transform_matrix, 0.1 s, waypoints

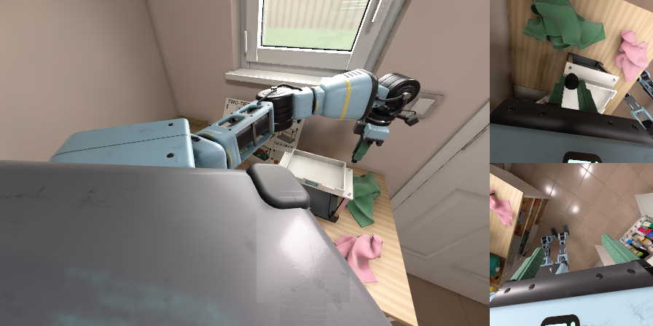R 351 -290 457, 1 1 -100, 0 -100 -1, 110. L 608 373 237, 0 -1 -100, -65 -76 1, 25. Base. Head 72 42. Camera 106 78 585, 23 71 -67, 95 -31 0
right matrix: 1.000 0.000 0.005 0.351 0.000 -1.000 0.006 -0.290 0.005 -0.006 -1.000 0.457; gripper: 0.110
left matrix: 0.759 -0.651 -0.001 0.608 -0.651 -0.759 -0.007 0.373 0.004 0.006 -1.000 0.237; gripper: 0.025
base: 0.000 0.000 0.000
head: 1.254 0.729

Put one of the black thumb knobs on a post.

right matrix: 1.000 0.000 0.000 0.350 0.000 -1.000 0.000 -0.289 0.000 0.000 -1.000 0.458
left matrix: 0.762 -0.647 0.003 0.612 -0.647 -0.762 -0.011 0.371 0.009 0.006 -1.000 0.224; gripper: 0.000
head: 1.251 0.730
